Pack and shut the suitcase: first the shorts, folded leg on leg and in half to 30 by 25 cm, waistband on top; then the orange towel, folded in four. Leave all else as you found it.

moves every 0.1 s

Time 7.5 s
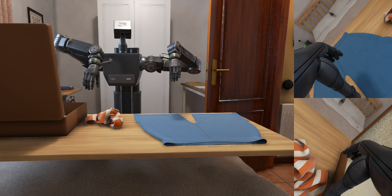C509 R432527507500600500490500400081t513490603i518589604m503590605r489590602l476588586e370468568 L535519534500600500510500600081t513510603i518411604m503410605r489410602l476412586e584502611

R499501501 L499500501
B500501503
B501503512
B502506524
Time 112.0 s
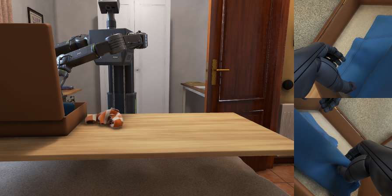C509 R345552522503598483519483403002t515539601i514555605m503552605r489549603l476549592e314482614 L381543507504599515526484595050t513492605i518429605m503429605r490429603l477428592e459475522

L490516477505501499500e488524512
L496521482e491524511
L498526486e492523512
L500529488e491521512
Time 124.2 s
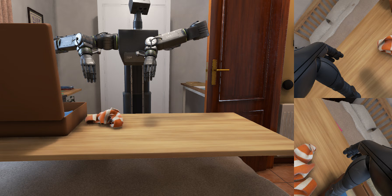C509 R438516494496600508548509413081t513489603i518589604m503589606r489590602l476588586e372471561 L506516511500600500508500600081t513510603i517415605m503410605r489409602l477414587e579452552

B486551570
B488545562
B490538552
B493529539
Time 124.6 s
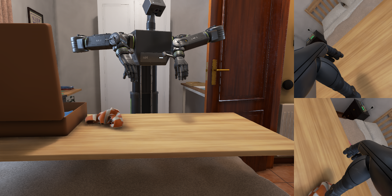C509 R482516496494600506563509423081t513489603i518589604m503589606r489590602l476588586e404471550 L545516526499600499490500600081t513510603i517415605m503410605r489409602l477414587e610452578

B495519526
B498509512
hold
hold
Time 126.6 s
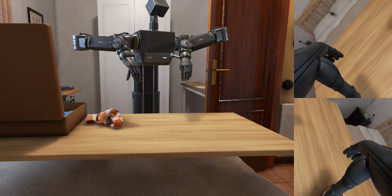C509 R481518511497600503567504426081t513489603i518589604m503589606r489590602l476588586e400466563 L549517530500600500515500599081t513510603i517415605m503410605r489409602l477414587e617453587

R477510529498499499500 L490503501499518500500
R477511530499500499500 L490503500499518500500
R477511530499500498500 L490503500500518500500
R477511529499500498500t500501500i500499500m500499499r500499500l500499501 L490503500500518501500
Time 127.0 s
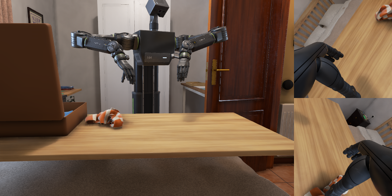C509 R473521521499600501567501426081t513489603i518589604m503589606r489590602l476588586e394461574 L545518529500600500536500593081t513510603i517415605m503410605r489409602l477414587e617452586

R477512529499497499500 L490503501500519501500
R477513529500495500500t500502501i500499501m500498500r500498500 L490503501500519501500
R478515528500493500500 L490503501500519500500
R478517527500493500500i500499501r500498500l500499501 L490503500500518500500e493490495
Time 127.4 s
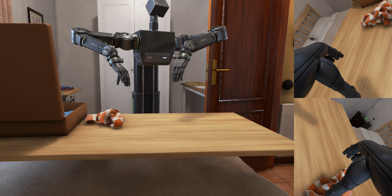C509 R466525529500600500570500429081t513491604i518588604m503588605r490589602l476587586e391454585 L542519529500600500553500585081t513510603i517415605m503410605r489409602l477414587e616451585

R479518526500493500500t500501500m500499500e496485524 L490503500500518500500e493491495
R479519525500493500500t500502501i500498501m500498500r500498500l500499501 L490503500500517500500e493491495
R481519524500492500500 L491503501500517500500e493495495
R482519523500493500500i500499500m500498500r500498500 L491503501500516500500e494498495
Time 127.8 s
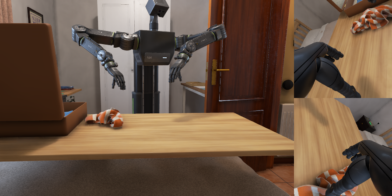C509 R458531538500600499576499435081t513492604i518586605m503586605r490586602l476586587e390449592 L539520529500600500570500572081t513510603i517415605m503410605r489409602l477414587e613449583

R483519522501493500500i500499500l500499500 L492503501500515500500e496502496
R484519521501494500500t499501500i500499500m500499500 L492503501500514501500e496503496
R486519519501494501500 L493503501500513500500
R488517517500495501500t500501500r500499500l500501499 L493502501500513500500
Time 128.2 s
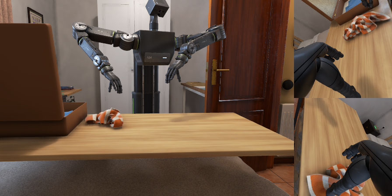C509 R452538545501600500581500442078t513494604i518584606m503585605r490585602l477582589e390445593 L535521529500600500583500556081t513510603i517415605m503410605r489409602l477414587e611451581

R489515515500496501500t500501500i500499500m500499500 L494502501499511500500
R491513513500497500500 L495502501500509501500
R495510510500498500500 L498502501500506501500
R498506506
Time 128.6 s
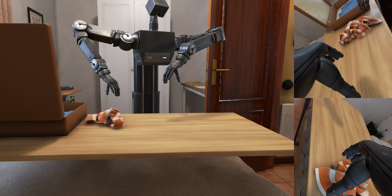C509 R448542549500600500584500445076t513495604i518583606m503584605r490584602l477581589e391443592 L533521529500600500589500546081t513510603i517415605m503410605r489409602l477414587e611454580

hold
hold
L500500502
hold
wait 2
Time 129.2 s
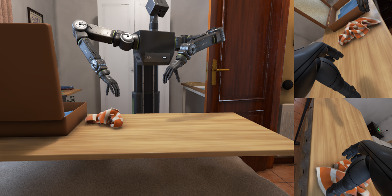C509 R448542550500600500584500446076t513495604i518583606m503584605r490584602l477581589e391443591 L533521529500600500589500546081t513510603i517415605m503410605r489409602l477414587e611454580

hold
R504502502
hold
hold
hold
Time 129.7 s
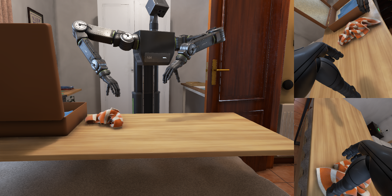C509 R448542550500600500584500446076t513495604i518583606m503584605r490584602l477581589e391444592 L533521529500600500589500546081t513510603i517415605m503410605r489409602l477414587e611454580

hold
R503504501500498500500t500503500m500499500r500498500l499502499
R505507500500496500500t500510502i500496501m500497501r500497500l499500500
R507510499500494501500t500502500i500498500m500499500r500497500
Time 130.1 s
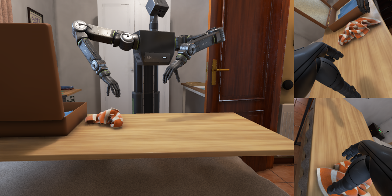C509 R449544549500600500585500448069t513500605i518581606m503582606r490582602l477580590e391444590 L533521529500600500589500546081t513510603i517415605m503410605r489409602l477414587e611454580

R508512498500493501500t500511501i500494501m500496500r500496500l500499501
R507513497500493501500t500497499i500501499m500499500r500499500
R508514497500492501500t500500499i500498499m500495500r500496500l500498501
R508515497500491501500t500499499m500495500r500496500
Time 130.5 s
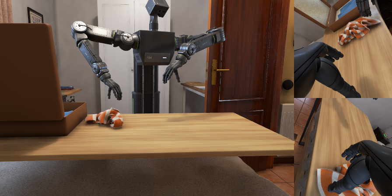C509 R451548548499600500590501456064t513501605i518579605m503579605r490578602l477578591e392446583 L533521529500600500589500546081t513510603i517415605m503410605r489409602l477414587e611454580

R509516497500491501500i500496500r500496500l500497501
R508518498500490500500t500504500i500495500m500495500r500496500l500497501
R507518498500490500500t500506500m500498500r500495500l500496501
R506518498500489500500t501520499i500490500m500495499r500495500l500496500e499520497
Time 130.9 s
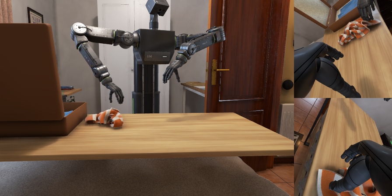C509 R453554547498600500594502466054t513507605i518573605m503574605r490573602l477574592e394450576 L533521529500600500589500546081t513510603i517415605m503410605r489409602l477414587e611453580

R505519498500489500500t500503500i500496500m500496500l500495500
R504518499500490500500t500501500i500496500m500495500r500496500
R503517500500492500500
R502519500
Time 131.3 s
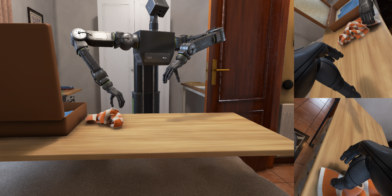C509 R454559546498600500597502476044t513512605i518568605m504569605r490569602l477570592e393459575 L533521529500600500589500546081t513510603i517415605m503410605r489409602l477414587e611454581

R501520500 L501501501
R500520501
R500518501
R500516501
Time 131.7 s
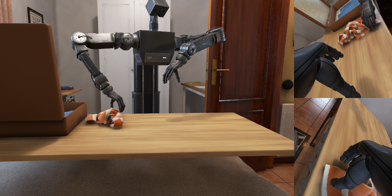C509 R455566546498600501597502478044t513511605i518568605m504568605r490568602l477570592e394465574 L533521529500600500589500546081t513510603i517415605m503410605r489409602l477414587e611455581

R500514501
R500511501
R500509501
R500507501
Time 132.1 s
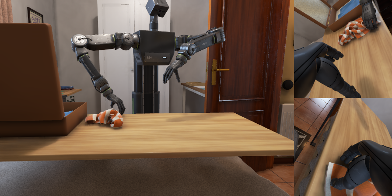C509 R455570546498600501597502478044t513511605i518568605m504568605r490568602l477570592e395468573 L533521529500600500589500546081t513510603i517415605m503410605r489409602l477414587e611455581

R500506501
R500505501
R500505501
hold
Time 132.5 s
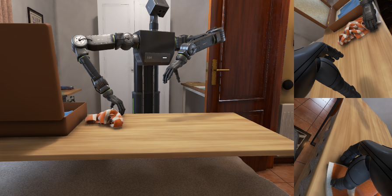C509 R455571546498600500597502478044t513512605i518568605m504568605r490568602l477570592e395469573 L534521529500600500589500546081t513510603i517415605m503410605r489409602l477414587e611455581

hold
Rt499499500
R500503501500500500500
Rt499498500
R501503501
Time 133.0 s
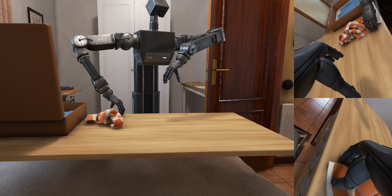C509 R454571546497600501597503478043t513513604i518568605m504568605r490568602l477570592e395469573 L534521529500600500589500546081t513510603i517415605m503410605r489409602l477414587e611455580

Rt499497500
Rm500499500
Rt499497500
R500503501t499500500i500499500r500496500l500496500
R499503501t500513498i500493499m500497499r500494500l500494500
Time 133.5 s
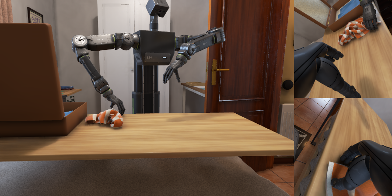C509 R455571546497600501597503478043t513512604i517567605m504567605r490567602l477569592e395469573 L533521529500600500589500546081t513510603i517415605m503410605r489409602l477414587e611455580

R498503501t502528494i500485498m500493499
R497503501t504540485i500478495m500488497r500496500l500497500
R498502502t504534485i500481494m500488497r500495500l500496500
R498501502t502517492i499487496m500489498r500492500l500492500
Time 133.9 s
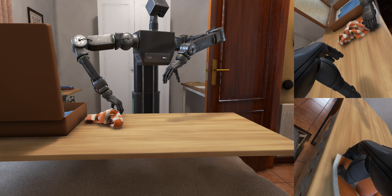C509 R454571546497600501597503478001t515541597i518552603m504556602r490561602l477563592e395469573 L533521529500600501589500546081t513510603i517415605m503410605r489409602l477414587e611455581

R498500502t501511496r500493500l500492500
R497500502t501508497i499489497m500495500r500494500l500494500
R496501502t502512494i500485495m500493499r500495500l500495500
R496501502t501510496i500486496m500494499r500496500l500496500
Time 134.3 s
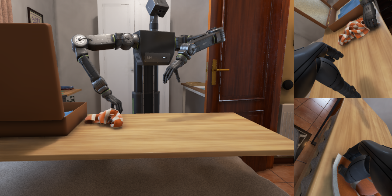C509 R453571546498600501597502478000t514541598i517553604m503553604r490552602l477554592e395468573 L533521529500600500589500546081t513510603i517415605m503410605r489409602l477414587e611455581

R496501502t502517490i500482493m500492497r500497500l500497500
R496501502t503518490i499481493m501491497r500497500l500497500
R496501502t503520488i499480492
R496501501i499479491m501490496
